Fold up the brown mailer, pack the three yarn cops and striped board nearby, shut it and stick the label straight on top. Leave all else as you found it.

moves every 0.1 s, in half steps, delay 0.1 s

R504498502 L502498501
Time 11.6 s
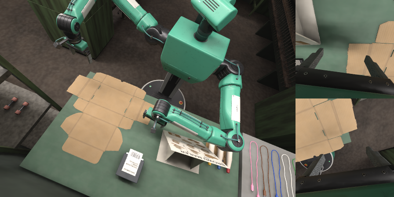C563 R427668390500600501412500547110e455605478 L538698304501600500412501547110e625652272

R504494502 L502494501
R502482501e497488496 L503484499e500486500
R502466501e497472496 L503468499e500470500
R504454502e496464498 L504454502e497460501
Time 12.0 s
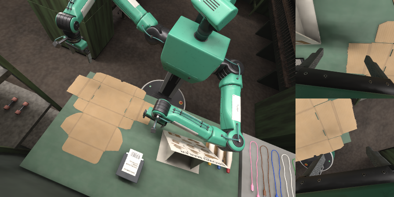C563 R427665390501600501412500547110e456604478 L537696304501600500412501547110e625651271

R504446502e496460498 L504446502e497454501
R502448501e497458496 L502448501e497454501
R502456501e497460496 L502458501e497460501
R504460500e497464496 L502462501e499464502
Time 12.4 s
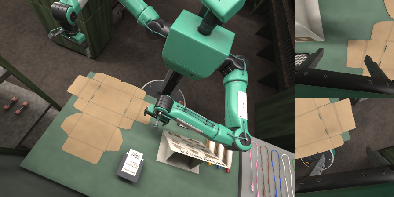C563 R427655390501600500412500547110e456595478 L538685304501600500412501547110e624642271

R504460500e496464498 L502460501e499462502
R504456502e496462498 L504456502e499460502
R502454501e496460498 L504456502e500458500
R502458501e497460496 L503458499e500458500
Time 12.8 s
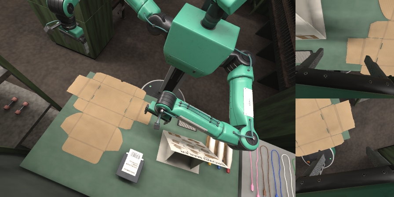C563 R427647390501600501412500547110e456586478 L537678304501600500412501547110e624633271

R504460502e497464496 L503462499e497462501
R504462502e496466498 L502464501e497466501
R504468502e495466497 L504470502e499468502
R504482502e495478497 L504480502e499478502
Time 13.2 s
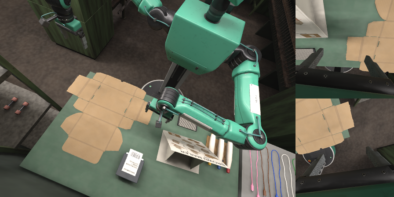C563 R427638390501600501412500547110e456578478 L537669304501600500412501547110e624625271

hold
hold
hold
hold
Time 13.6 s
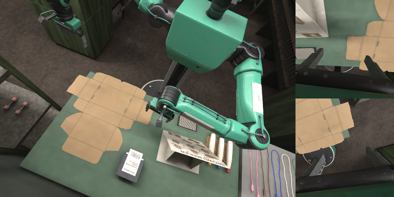C563 R427637390501600501412500547110e455575478 L538668304501600500412501547110e625622272

hold
L502498501 B499497501
B498490502
B496480503
B494470505
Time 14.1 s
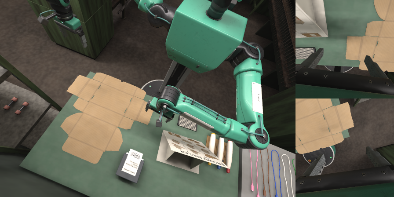C563 R426637390500600501411500546110e454575479 L537668305500600500411500546110e624622273

B492460507
B490453508
B489447509
B488441511
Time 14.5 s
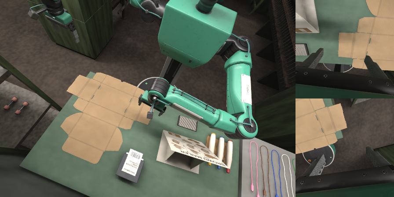C563 R414637397501600501411500545110e440575486 L526668314501600500411501545110e614622283

B487437511
B486434511
B486433512
L504498500 B487432512
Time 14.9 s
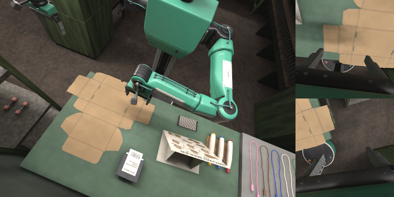C563 R393637409501600501409500542110e417575498 L508668329501600500409501542110e597622301

B487434511
B487437511
B488441511
R503496502 B490448509
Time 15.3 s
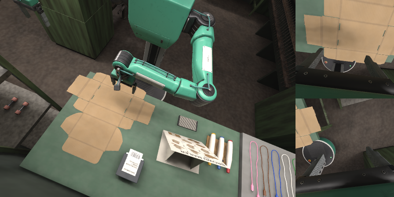C563 R373637418501600501408500539110e392575510 L491668342501600500408501539110e579622319

B491454508
B492463507
B494472505
B496481503
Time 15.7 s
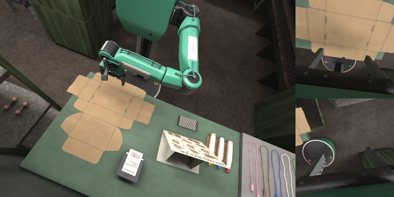C563 R355637427501600501407501536110e374575517 L475668354501600500407501536110e566622332

B498491501
hold
hold
hold
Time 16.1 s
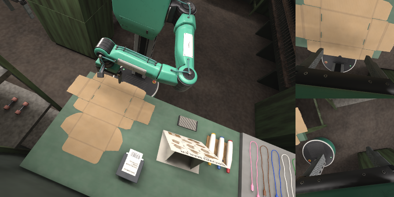C563 R351637429501600501407500536110e369575519 L471668357501600500407501536110e562622335

hold
hold
hold
hold
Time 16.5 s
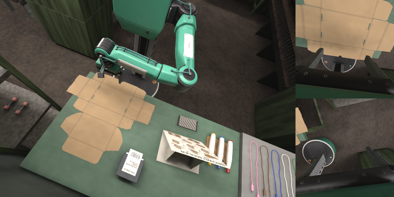C563 R351637429501600501407500536110e369575520 L471668357501600500407501536110e562622335

hold
hold
hold
E504500
E523499
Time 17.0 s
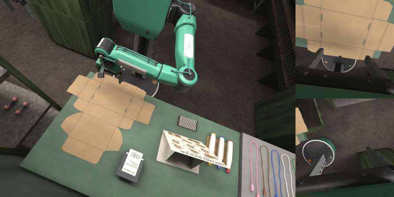C563 R351637429501600501407500536110e369575520 L471668357501600500407501536110e562622335

E554498
E588496
E612495
E620494
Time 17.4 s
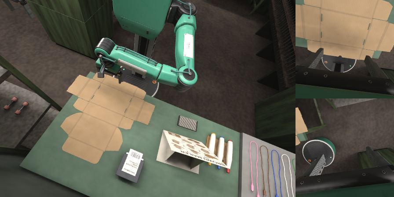C563 R351637429501600501407500536110e369575520 L471668357501600500407501536110e562622335

E611495
E584496
hold
hold
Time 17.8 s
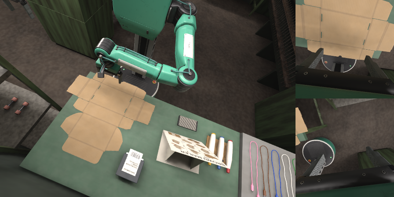C563 R351637429501600501407500536110e369575520 L471668357501600500407501536110e562622335

hold
hold
hold
hold
hold
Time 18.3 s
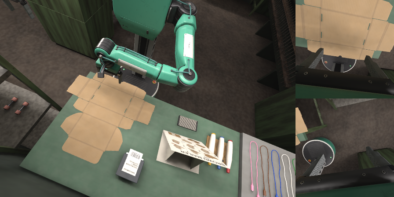C563 R351637429501600501407500536110e369575520 L471668357501600500407501536110e562622335

R502498502500500500480 L534536515481500508460
L565574526462500515460
L582590535455500518460
L577584534455500518500
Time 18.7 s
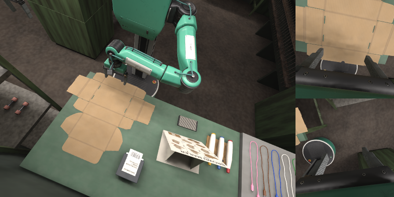C563 R351637429501600501407501536090e369575519 L480678360494598482407501536110e568625335

L576586536455500518500
L572586537455498518500e530560516
R502498502 L565582545457498518460e511568520
L557578555458500516460e490580527
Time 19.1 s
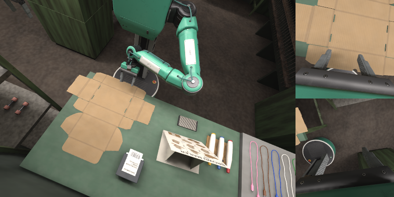C563 R351637429501600501407500536090e369575519 L495696368482586452406500535059e578637338

L546578569462500515460e467594536
L535570572466500514470e456594541
L521542547479500509500e468562530
L508514519
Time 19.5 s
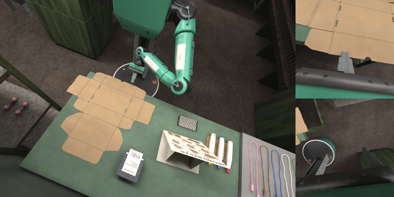C563 R351637429501600501407500536090e369575519 L503711381475570433406500535000e573655345

hold
hold
hold
hold
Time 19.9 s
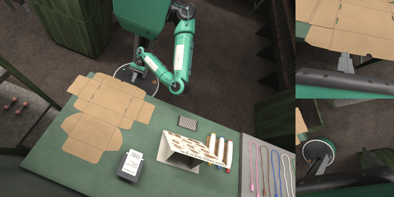C563 R351637429501600501407500536090e369575519 L504712383474567431406500535000e571658346

R505496503
hold
R505496503
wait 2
R541518481
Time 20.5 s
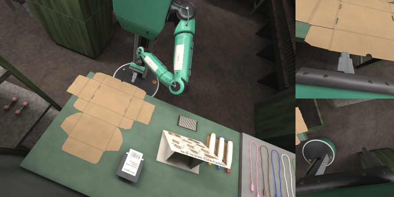C563 R351637429501600501407500536090e369575520 L504712383474567431406500535000e571658346

R580536462
R596546452e472522459
R594546452498500500500e474514450
R594548452e478498439
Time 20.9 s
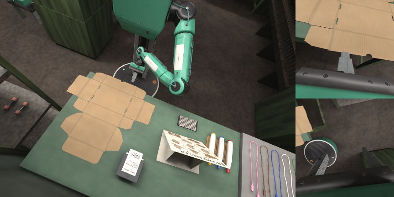C563 R364643422500600501407500536090e366578514 L504712383474567431406500535000e571658346

R594544452e485472425
R594544452
R593544450498500500500
R593544450
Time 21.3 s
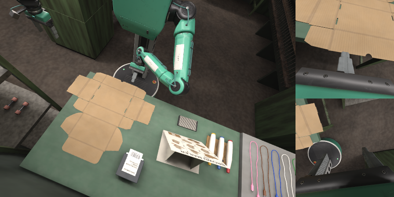C563 R383654412500600501407500536090e363572499 L504712383474567431406500535000e571658346

R595546450
R596546452
R588542455
R559526470
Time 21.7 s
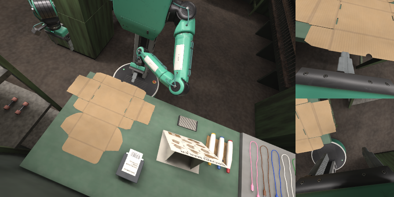C563 R400663403499600501407499536090e366561473 L504712383474567431406500535000e571658346

hold
R504498501
hold
hold
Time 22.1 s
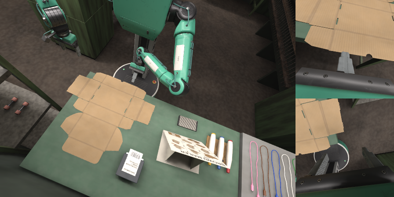C563 R410667398499600500407499536090e369559463 L504712383474567431406500535000e571658346

R500498498498500500500
R495498495496498501500
R486496493492494502500
R478494486486492503500e496504519
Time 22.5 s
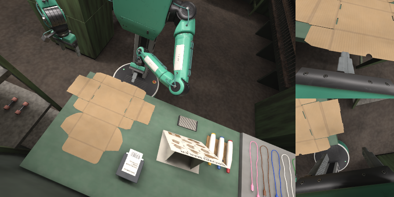C563 R410667398500600499406500535090e368560463 L504712383474567431406500535000e571658346

R471492482482490504500e496502526
R464490477479486505500e495504532
R457488473473482508500e492508539
R450484470470480511500e492512545
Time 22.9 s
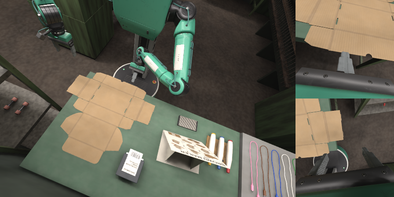C563 R403666394498599487404502528090e367560470 L504712383474567431406500535000e571658346

R448480471468476513500e491514551
R448478471465472516500e490520556
R448474471463468519500e489526560
R450470470462466521500e489532562
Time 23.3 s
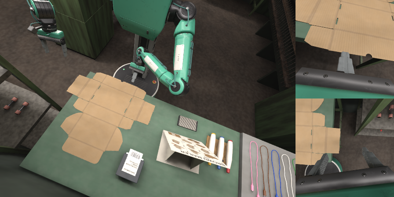C563 R392663387495593463401498510090e365564481 L504712383474567431406500535000e571658346

R457468471458462524500e489538562
R466468475459458528500e489546562
R477468479458454532500e489556562
R490470482457452536500e490566558
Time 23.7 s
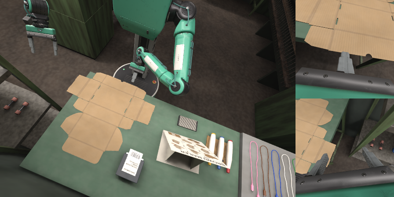C563 R382657380495576436403481484090e362572495 L504712383474567431406500535000e571658346

R502470483456448541500e490576556
R517472484455446545500e489588550
R531474485452442550500
R550478487451440554500
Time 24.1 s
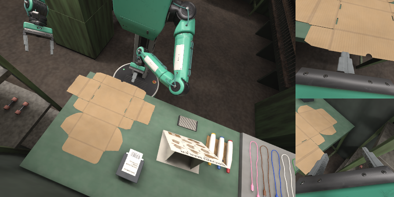C563 R381651376506551414424447462090e360587507 L504712383474567431406500535000e571658346

R571484488447438557500
R592492490446438559500
R611500493444436562500
R625508501443434564500e497608468
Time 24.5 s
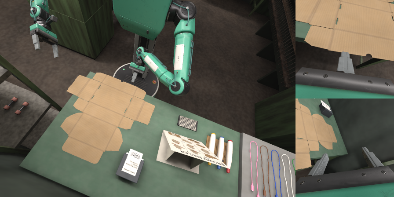C563 R395648373532524408472410466090e359609511 L504712383474567431406500535000e571658346

R635514507441432565500e497596451
R644522513437430565500e498590437
R648532520434430564500e501584424
R650542528433426564500e503574411
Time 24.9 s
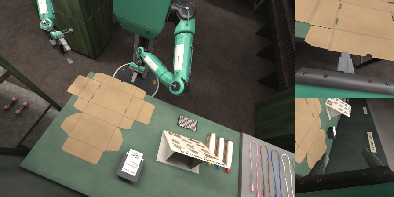C563 R423651374567510427525404510090e358630502 L504712383474567431406500535000e571658346

R638550532434426564500e505560403
R627558535432424564500e505548396
R611566537434424562500e508536392
R594572536436424560500e512524389
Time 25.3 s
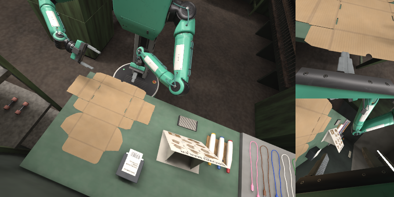C563 R449660380590517460541435564090e359644482 L504712383474567431406500535000e571658346

R573576533437424559500e516512388
R551576525441426558500e517498392
R533574517445426557500e519490393
R514568507451428554500e522484399
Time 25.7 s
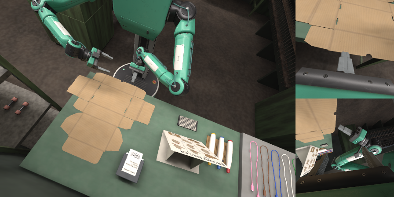C563 R468678388586551500503494600090e363647459 L504712383474567431406500535000e571658346

R499560496454432551500e524476404
R487550487458436550500e523470413
R479540480464442549500e523468421
R474532475467446546500e526468426
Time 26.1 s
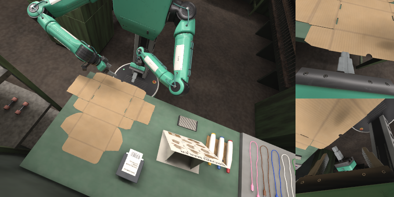C563 R469692387556582514450520585090e368642439 L504712383474567431406500535000e571658346

R471522472473452543500e526468435
R471514470476458540500e521468446
R473506471479464535500e520466452
R476502475484470530500e518472461
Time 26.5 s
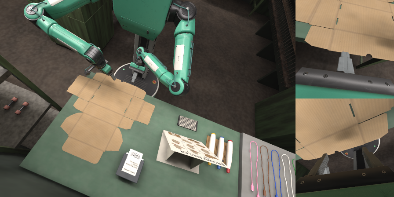C563 R464697382527596510421515559090e373635425 L504712383474567431406500535000e571658346

R478498476487474525500
R483498481490482519500
R489498488493488514500
R495496495495494507500
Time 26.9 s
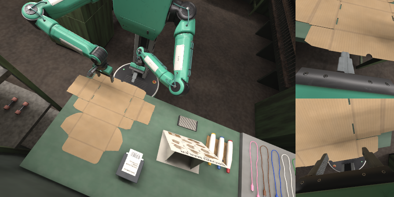C563 R458698376503600502408502538090e376630419 L504712383474567431406500535000e571658346

hold
R500498502
R500500502500500500500
hold
hold
